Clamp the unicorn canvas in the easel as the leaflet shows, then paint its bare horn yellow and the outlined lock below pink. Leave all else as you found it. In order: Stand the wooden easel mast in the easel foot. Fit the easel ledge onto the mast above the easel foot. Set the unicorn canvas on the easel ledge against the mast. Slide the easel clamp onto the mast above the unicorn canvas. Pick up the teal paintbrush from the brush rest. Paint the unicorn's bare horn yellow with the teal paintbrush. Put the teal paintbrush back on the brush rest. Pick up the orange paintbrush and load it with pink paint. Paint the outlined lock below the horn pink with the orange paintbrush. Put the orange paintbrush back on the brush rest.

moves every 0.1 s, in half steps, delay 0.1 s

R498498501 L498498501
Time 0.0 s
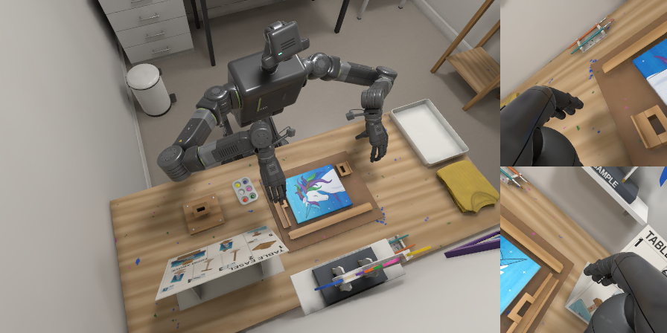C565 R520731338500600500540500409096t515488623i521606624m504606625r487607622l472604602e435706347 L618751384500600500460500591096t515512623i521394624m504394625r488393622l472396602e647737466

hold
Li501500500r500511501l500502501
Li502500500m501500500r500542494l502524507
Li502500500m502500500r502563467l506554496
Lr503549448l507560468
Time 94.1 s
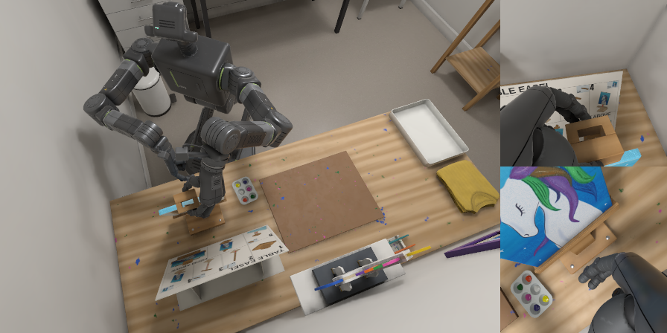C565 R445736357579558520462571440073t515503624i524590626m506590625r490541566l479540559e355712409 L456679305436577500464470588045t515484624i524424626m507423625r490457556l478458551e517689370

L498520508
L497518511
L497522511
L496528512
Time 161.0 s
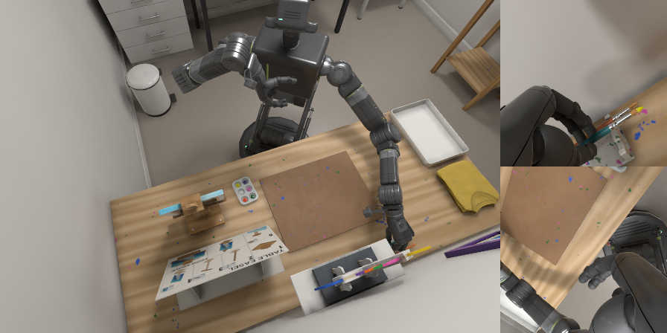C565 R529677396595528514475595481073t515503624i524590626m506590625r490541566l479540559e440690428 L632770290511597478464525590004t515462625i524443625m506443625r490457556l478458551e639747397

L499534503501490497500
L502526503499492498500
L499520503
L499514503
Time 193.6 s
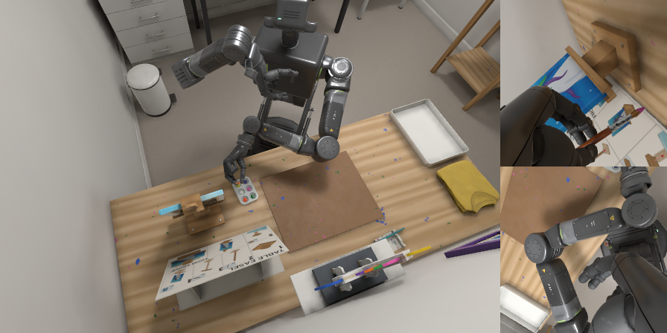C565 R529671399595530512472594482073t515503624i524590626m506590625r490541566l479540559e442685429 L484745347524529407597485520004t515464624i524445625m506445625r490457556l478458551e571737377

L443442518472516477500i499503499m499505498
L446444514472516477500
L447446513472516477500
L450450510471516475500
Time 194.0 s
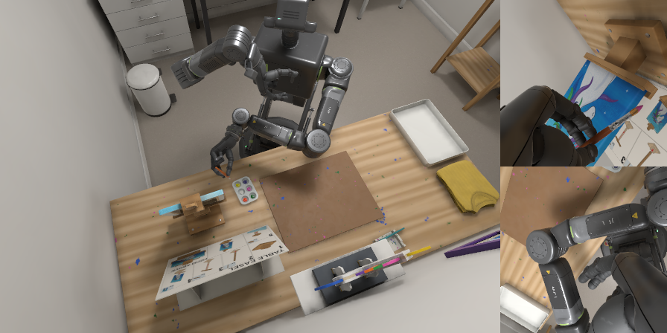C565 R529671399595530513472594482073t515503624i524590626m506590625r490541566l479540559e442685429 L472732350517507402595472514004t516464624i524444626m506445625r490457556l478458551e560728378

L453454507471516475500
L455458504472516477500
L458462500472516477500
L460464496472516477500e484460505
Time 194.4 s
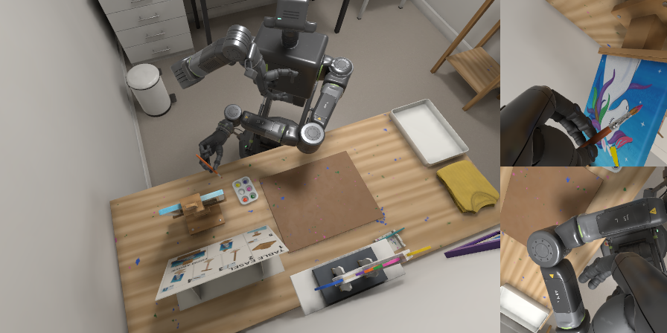C565 R528671399595530512472594482073t515503624i524590626m506590625r490541566l479540559e442685429 L461723351505485401590459511004t516464624i524444626m505445625r490457556l478458551e554720379

L465466493472516477500
L468470486472516477500
L474476481472514477500e500490500
L479482473472514477500e505504497
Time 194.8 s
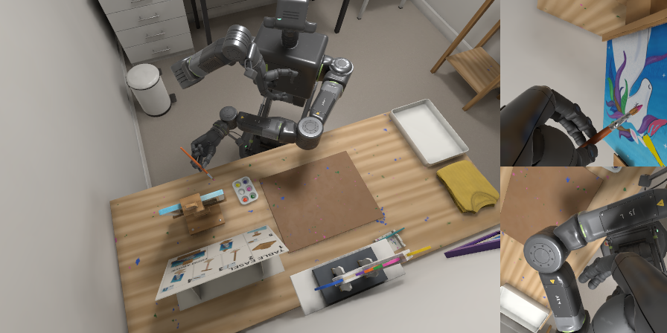C565 R528671399595530512472594482073t515503624i524590626m506590625r490541566l479540559e442685429 L453716349491466406584446511004t516464624i524444626m505445625r490457556l478458551e551713380

L491490461477512481500e518506491
L499496452482510485500
L504498465488506491500
hold
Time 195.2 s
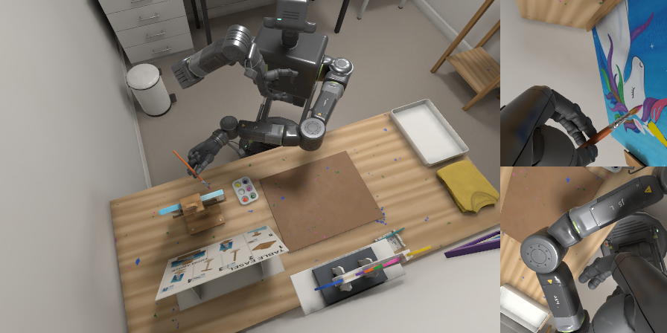C565 R528671399595530512472594482073t515503624i524590626m506590625r490541566l479540559e442685429 L450714341479454414577438514004t516464624i524444626m505445625r490457556l478458551e553713379

hold
hold
hold
hold
hold
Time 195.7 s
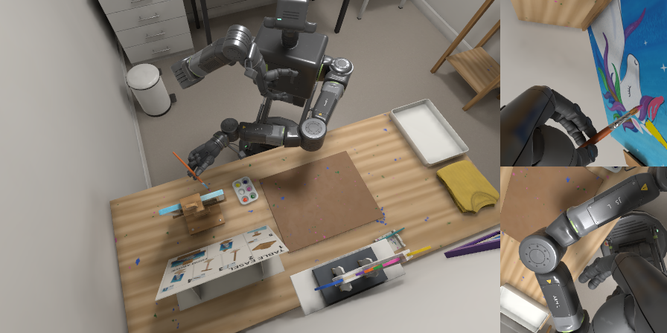C565 R529671399595530512472594482073t515503624i524590626m506590625r490541566l479540559e442685429 L450714340478453414577438515004t516464624i524444626m505445625r490457556l478458551e554713379

hold
L507496489
L509494476500502500500
L507492473
L501490483
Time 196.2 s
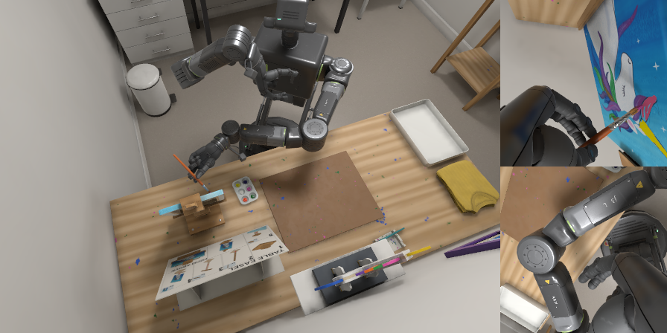C565 R528671399595530512472594482073t515503624i524590626m506590625r490541566l479540559e442685429 L451714337478453414577437514004t516464624i524444626m505445625r490457556l478458551e555713378

L498488492
L495486496
L498486497
L499484498
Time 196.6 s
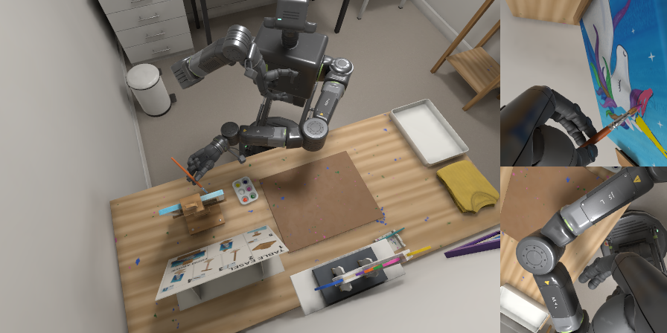C565 R528671399595530512472594482073t515503624i524590626m506590625r490541566l479540559e442685429 L450712335477453415577438514004t516464624i524444626m505445625r490457556l478458551e555712378

L501484497t500491497m500503498
L501484497
L500490504
L500494512
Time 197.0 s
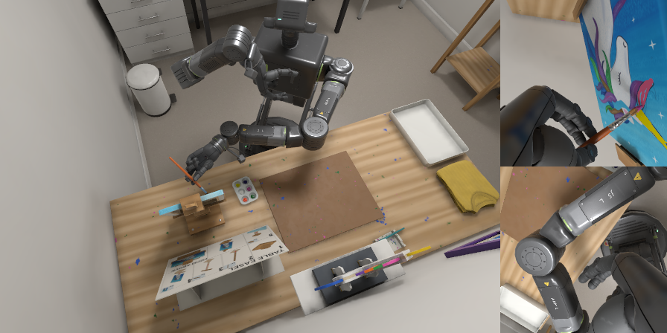C565 R529671399595530512472594482073t515503624i524590626m506590625r490541566l479540559e442685429 L450710334477453414577437514004t515464624i524444626m506445625r490457556l478458551e555710378

L498494515
L497492514
L497492511
hold
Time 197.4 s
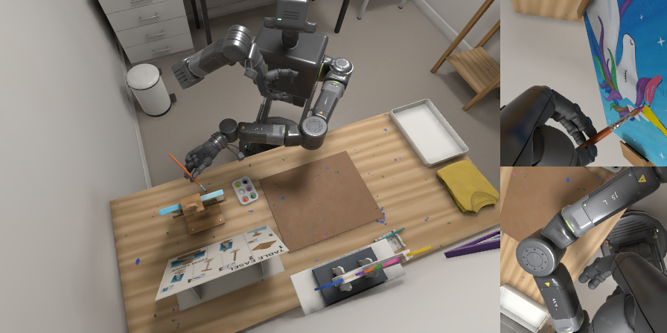C565 R528671399595530512472594482073t515503624i524590626m506590625r490541566l479540559e442685429 L449709337477453415577437514004t515464624i524444626m506445625r490457556l478458551e554710379

hold
hold
L506518506
L508534509501498502500
L508532502
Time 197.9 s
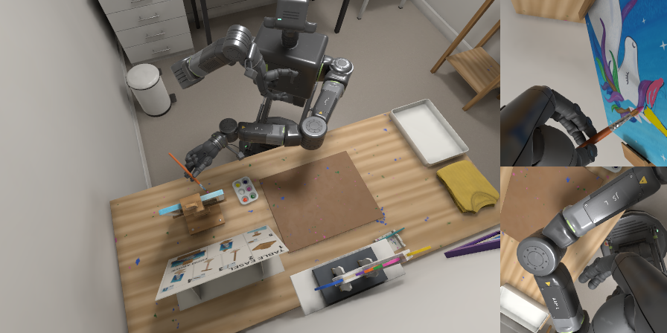C565 R528671399595530512472594482073t515503624i524590626m506590625r490541566l479540559e442685429 L449711337477453414577437514004t515464624i524444626m506445625r490457556l478458551e554710379

L509514492
L506500487
L503494489
L499488491
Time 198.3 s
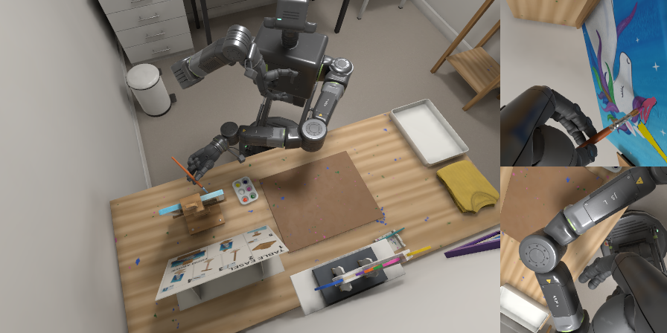C565 R529671399595530512472594482073t515503624i524590626m506590625r490541566l479540559e442685429 L450714336478454414577438514004t515464624i524444626m506445625r490457556l478458551e555714378

L497486495
L497484495
L498484497
L501482497
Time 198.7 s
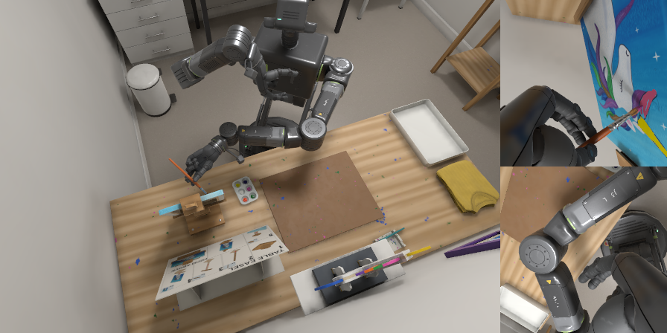C565 R528671399595530512472594482073t515503624i524590626m506590625r490541566l479540559e442685429 L449712334479454414577438514004t515464624i524444626m506444625r490457556l478458551e554713379

L502484499
L500490504
L500496512
L496494516
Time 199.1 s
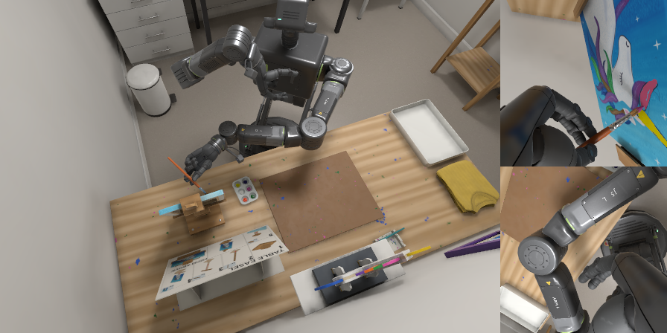C565 R529671399595530512472594482073t515503624i524590626m506590625r490541566l479540559e442685429 L449710334478454414577438514004t515464624i524444626m506444625r490457556l478458551e554711379

L496492516t500492498i499505498m500504498
L497492511
hold
hold
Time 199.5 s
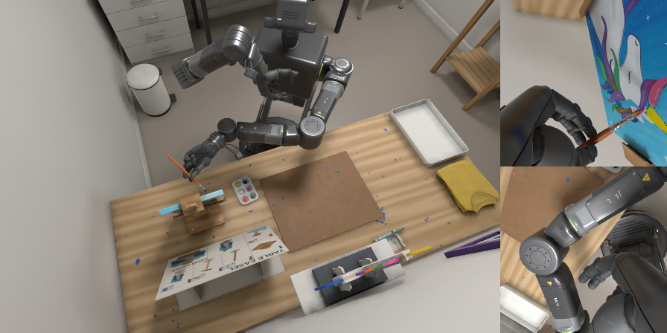C565 R528671399595530512472594482073t515503624i524590626m506590625r490541566l479540559e442685429 L448709337478454414577438514004t515464624i524445625m506445625r490457556l478458551e553711379

hold
L509510504e505500497
L516520507497500499500
L518526510
L516524511
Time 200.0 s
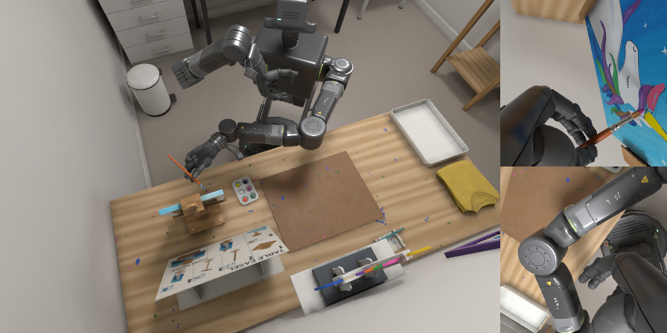C565 R528671399595530512472594482073t515503624i524590626m506590625r490541566l479540559e442685428 L449711337478453414577438515004t515464624i524445625m506445625r490457556l478458551e554711379

L514518503
L510508494
L504500488
L502494487
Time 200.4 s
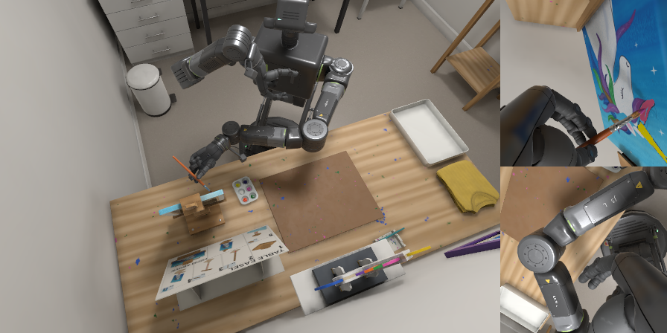C565 R529671399595530512472594482073t515503624i524590626m506590625r490541566l479540559e442685429 L452715338478453415577438515004t515464624i524445625m506445625r490457556l478458551e556714378

L498488492
L494484494
L495484496
L497484495
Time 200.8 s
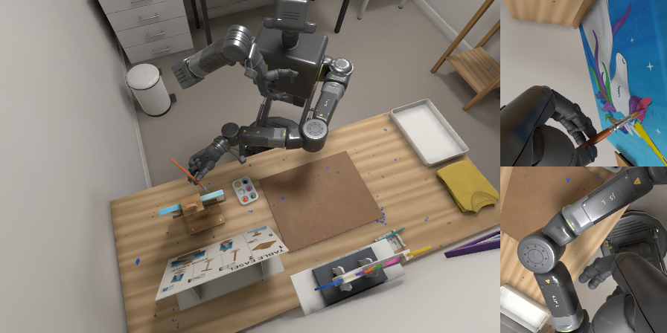C565 R529671399595530512472594482073t515503624i524590626m506590625r490541566l479540559e442685429 L451714335478453415577438515004t515464624i524445625m506445625r490457556l478458551e555713378

L495484496
L495484496
L495486496
L495488496
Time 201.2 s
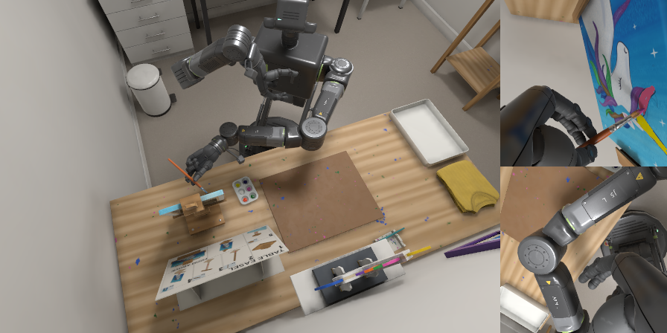C565 R529671399595530512472594482073t515503624i524590626m506590625r490541566l479540559e442685429 L450711334478453415577438515004t515464624i524445625m506445625r490457556l478458551e554712379

L496492505
L498494513
L499494517500502500500
L497490514
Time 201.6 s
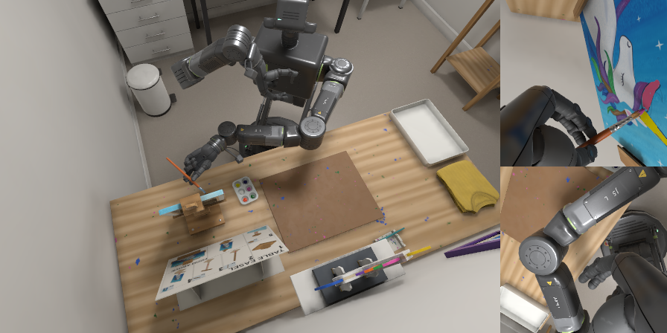C565 R528671399595530512472594482073t515503624i524590626m506590625r490541566l479540559e442685429 L448710335478453415577438515004t515464624i524445625m506445625r490457556l478458551e553711379

L498492508
Lt501490497i499503499m500504499
hold
hold
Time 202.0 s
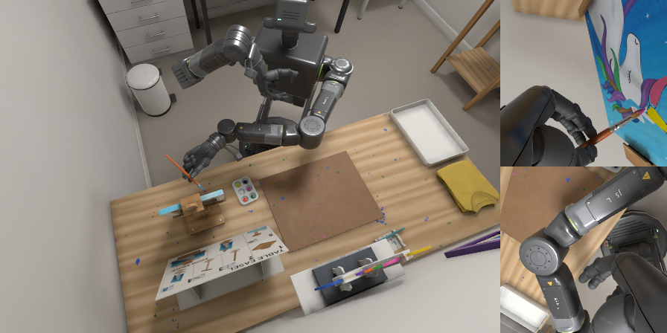C565 R528671399595530512472594482073t515503624i524590626m506590625r490541566l479540559e442685429 L448709336478453415577438514004t515464624i524445625m506445625r490457556l478458551e552710380

L503512505
L504524507501498502500
L507524500
L508512493
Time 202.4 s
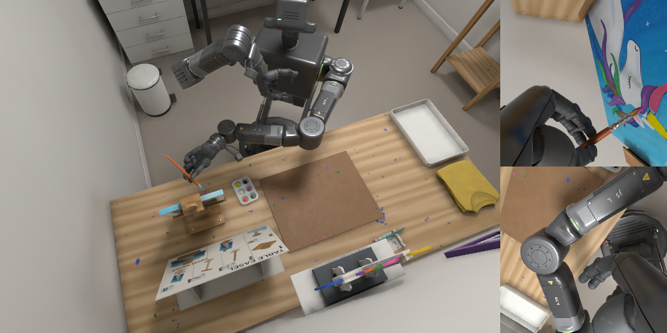C565 R529671399595530512472594482073t515503624i524590626m506590625r490541566l479540559e442685429 L448712337478453414577438515004t515464624i523444625m506444625r490457556l478458551e552712380

L507500489
L503494489
L499488491
L499484494
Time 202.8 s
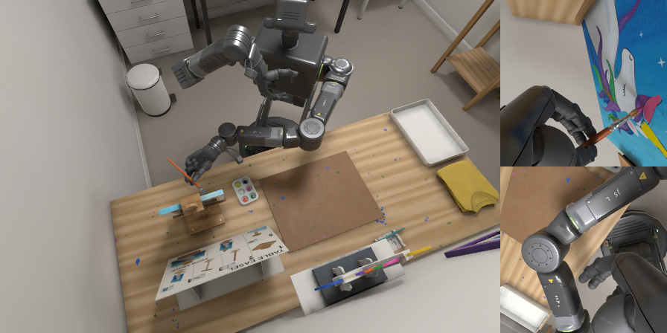C565 R529671399595530512472594482073t515503624i524590626m506590625r490541566l479540559e442685429 L449714335479453414577438515004t515464624i523444625m506444625r490457556l478458551e553713379

L499482498
L502484499
L504484500
L506484499
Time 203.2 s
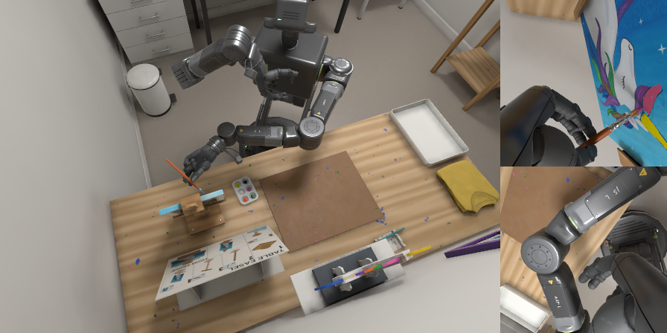C565 R528671399595530512472594482073t515503624i524590626m506590625r490541566l479540559e442685429 L448711334479453414577438515004t515464624i523444625m506444625r490457556l478458551e552712379

L505488504
L500494512
L498496515e495492503
L496492516
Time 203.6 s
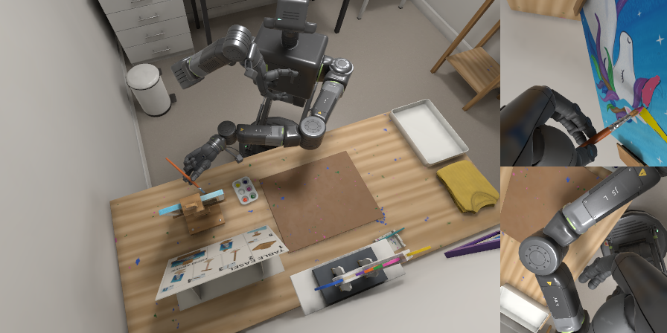C565 R529671399595530512472594482073t515503624i524590626m506590625r490541566l479540559e442685429 L448709334479453414577438515004t515464624i523444625m506444625r490457556l478458551e553711379

L497492511
hold
hold
hold
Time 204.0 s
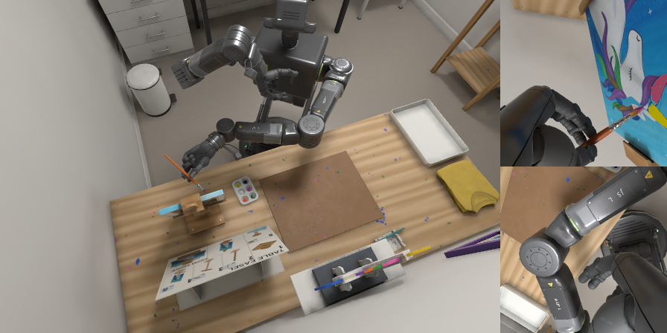C565 R528671399595530512472594482073t515503624i524590626m506590625r490541566l479540559e442685429 L447708336479453414577438515004t515464624i523444625m506444625r490457556l478458551e552709380

L505510501
L508522502499502498500
L510522497
L508508490
L506498487
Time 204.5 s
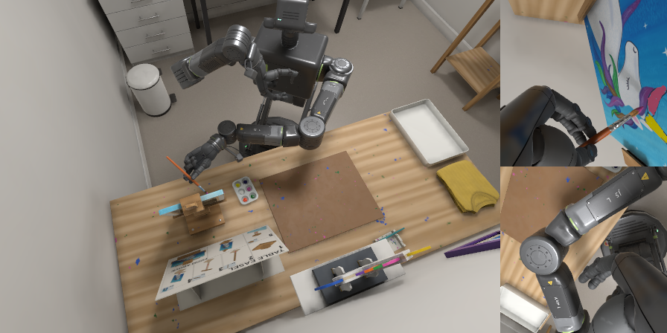C565 R528671399595530512472594482073t515503624i524590626m506590625r490541566l479540559e442685428 L448712336478453415577437514004t515464624i523444625m506444625r490457556l478458551e553711379

L503494489
L500488493
L501486497
L503484498t501491497i500504499m500505497
